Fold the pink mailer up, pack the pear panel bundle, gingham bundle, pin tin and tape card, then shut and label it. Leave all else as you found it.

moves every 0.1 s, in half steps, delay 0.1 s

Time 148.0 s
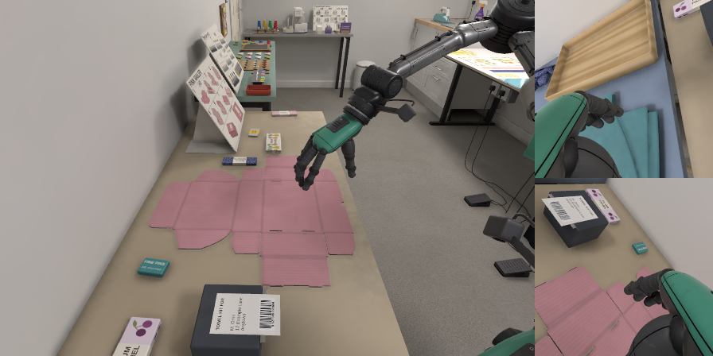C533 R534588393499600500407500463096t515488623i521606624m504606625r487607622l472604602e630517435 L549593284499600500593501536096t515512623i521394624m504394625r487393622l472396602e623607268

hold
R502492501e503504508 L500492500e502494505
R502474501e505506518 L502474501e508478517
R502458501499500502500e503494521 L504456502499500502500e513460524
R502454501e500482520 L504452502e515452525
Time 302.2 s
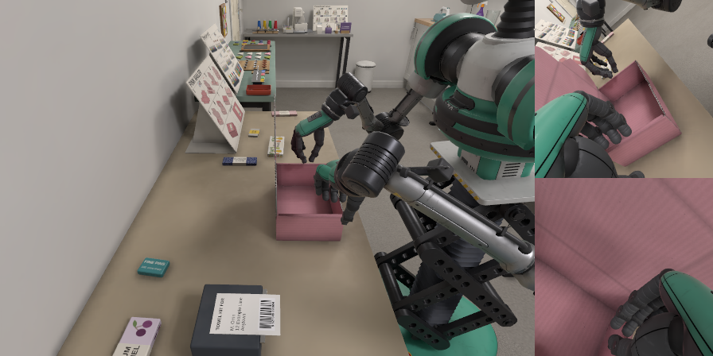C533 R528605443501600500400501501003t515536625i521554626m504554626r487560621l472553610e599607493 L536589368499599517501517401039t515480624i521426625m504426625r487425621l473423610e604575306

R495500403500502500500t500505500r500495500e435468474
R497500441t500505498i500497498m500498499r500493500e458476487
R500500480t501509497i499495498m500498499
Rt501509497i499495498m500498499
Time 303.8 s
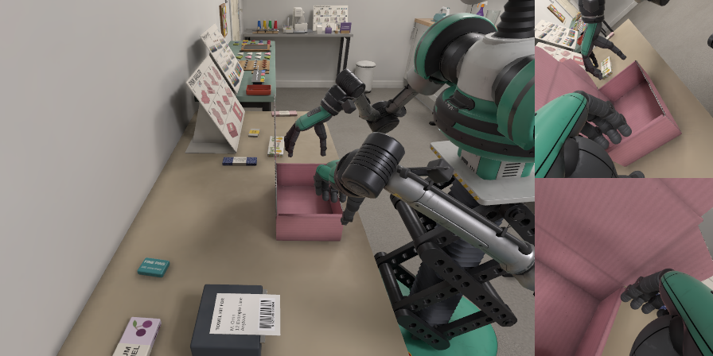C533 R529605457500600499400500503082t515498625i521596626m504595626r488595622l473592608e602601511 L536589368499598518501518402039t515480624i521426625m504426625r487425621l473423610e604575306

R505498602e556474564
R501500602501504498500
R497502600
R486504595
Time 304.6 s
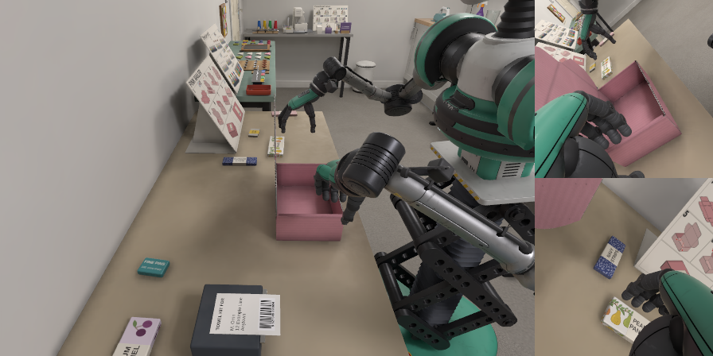C533 R525605499501600500400501506084t515497625i521596625m504596625r488597622l472596606e619592530 L536589368499598517501517402039t515480624i521426625m504426625r487425621l473423610e604575306

R432512574499504502500
R442526561
R461552541
R479554521
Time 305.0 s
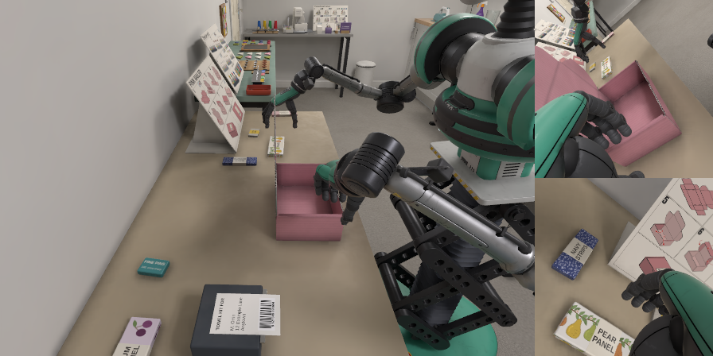C533 R511609514501600499400501508084t515498625i521597625m504596625r488597622l472596606e613590530 L536589368499598517501517402039t515480624i521426625m504426625r487425621l473423610e604575306

R492530507
hold
hold
hold
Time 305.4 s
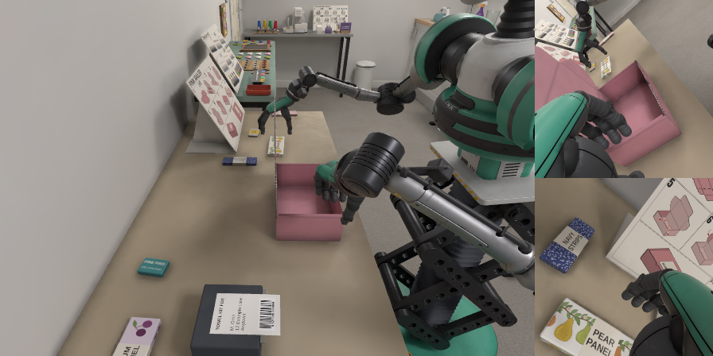C533 R508616517500600499400500508084t515498625i521597625m504596625r488597622l472596606e613591529 L536589368499598517501517402039t515480624i521426625m504426625r487425621l473423610e604575306

hold
R500522500
R500546500
R502562501
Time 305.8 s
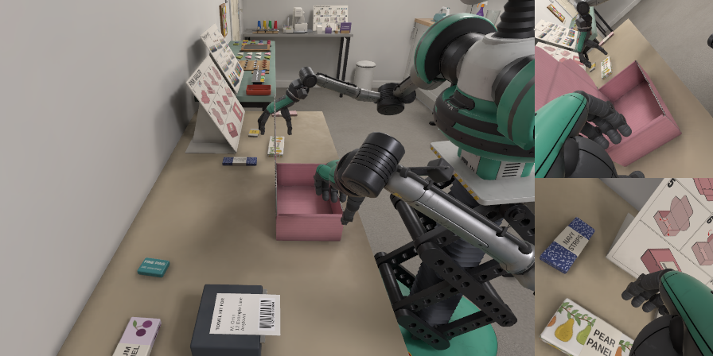C533 R508618517500600499400500508084t515498625i521597625m504596625r488597622l472596606e614592529 L536589368499598517501517402039t515480624i521426625m504426625r487425621l473423610e604575306

R502562501
R501552498
R500538500
R500520500
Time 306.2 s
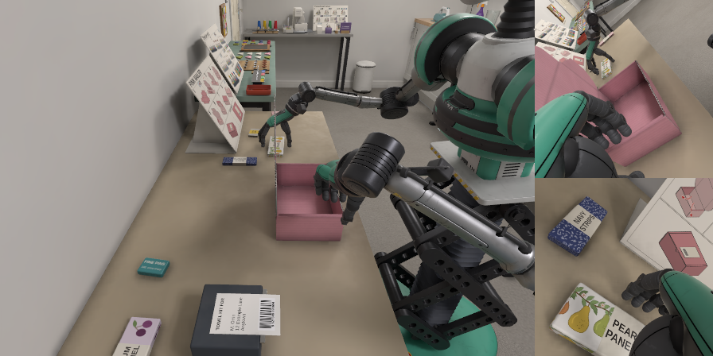C533 R509630517500600499400500508084t515498625i521597625m504596625r488597622l472596606e616595526 L536589368499598517501517402039t515480624i521426625m504426625r487425621l473423610e604575306

hold
hold
Rm500501501
Rt500501500i500496501m500497501r500497500l500497501
R502506501t500504500i500494501m500494501r500495500l500495502
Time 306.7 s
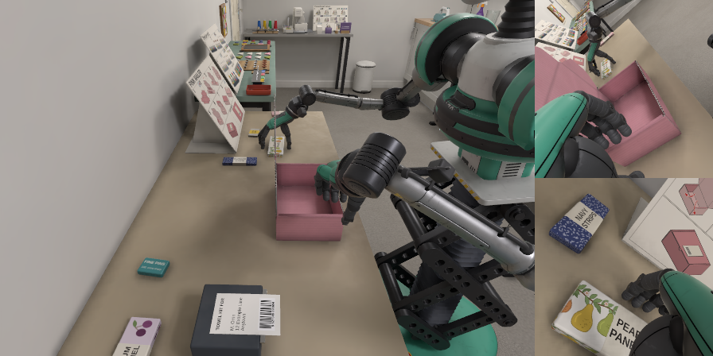C533 R508632517499600500400499508083t515497625i521597625m504595625r488597622l472596606e616595526 L536589368499598517501517402039t515480624i521426625m504426625r487425621l473423610e604575306

R502502501i500494500l500495502
Rt500504500r500495500l500494501
Rt500503499i500497499m500495500r500495500l500496500
Rt500503500i500495500m500495500r500495500l500497500
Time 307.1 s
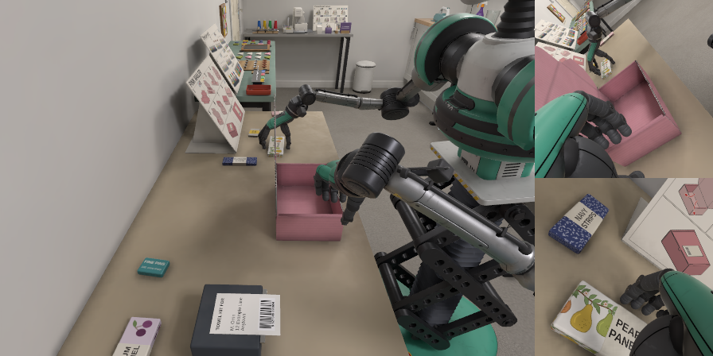C533 R508631517499600500400499508075t515501625i521590625m504593625r488592622l473589609e616595526 L536589368499598517501517402039t515480624i521426625m504426625r487425621l473423610e604575306

Rt500504500i500494500m500495500r500495500l499501499
Rt500506500i500494500m500495500r500495500l499503498
Rt500505500i500495500m500495500r500495500
Rt500505500i500495500m500495500r500495500l499508498
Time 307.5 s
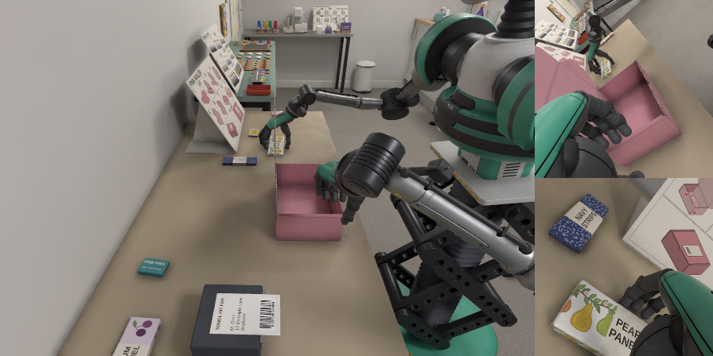C533 R508631517499600500400499508066t515505624i521584625m504589625r488585622l474582611e616595526 L536589368499598517501517402039t515480624i521426625m504426625r487425621l473423610e604575306

Rt500505500i500495500m500495500r500495500
Rt500505500i500495500m500495500r500495500
R503496499t501500500i500495500m500495500r500495500
R502458501i500499500m500495500r500501500
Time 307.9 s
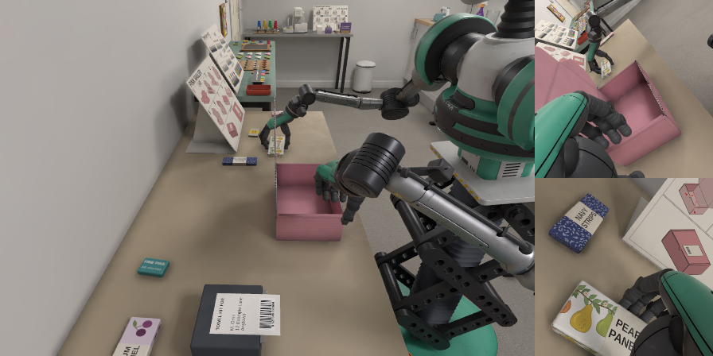C533 R508631517499600500400499508058t515509624i521580625m504584625r488580622l473590609e616595526 L536589368499598517501517402039t515480624i521426625m504426625r487425621l473423610e604575306

R500412500i500501500m500495500r500501500
R502392496t499501500m500496500
R510402489m500496500
R524422474t500506500i500497500m499500500r500499500
